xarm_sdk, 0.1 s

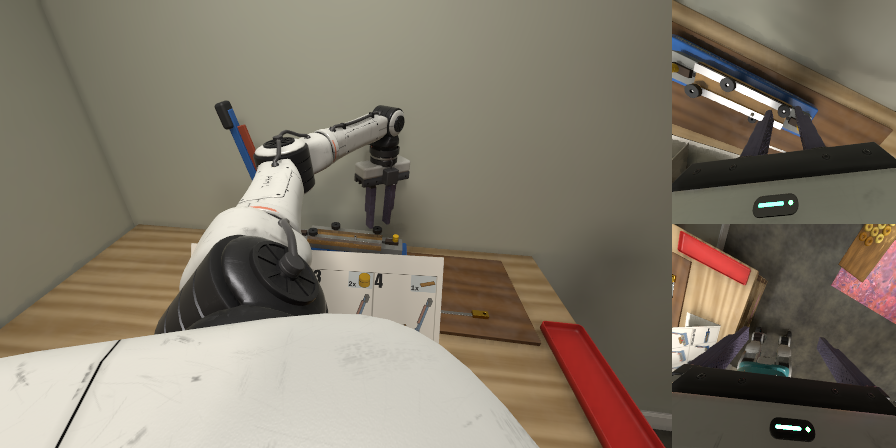R 435 -72 460, 0 0 -100, 0 -100 0, 128. L 321 739 147, 0 0 -100, 97 25 0, 40. Base. Head 80 32. Camera 86 88 564, 15 83 -53, 98 -18 0
right.set_servo_cartesian([434.8, -71.8, 460.1, -180.0, 0.0, 0.0])
right.set_gripper_position(850)
left.set_servo_cartesian([320.8, 738.9, 146.6, -180.0, -0.1, 104.3])
left.set_gripper_position(267)
base.move(0.0, 0.0, 0.0)
head.move(79.6, 32.1)

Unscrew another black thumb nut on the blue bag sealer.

right.set_servo_cartesian([434.7, -72.0, 460.1, -180.0, 0.0, 0.0])
left.set_servo_cartesian([320.8, 738.9, 142.6, -180.0, -0.1, 102.3])
base.move(-0.1, -0.1, 0.0)
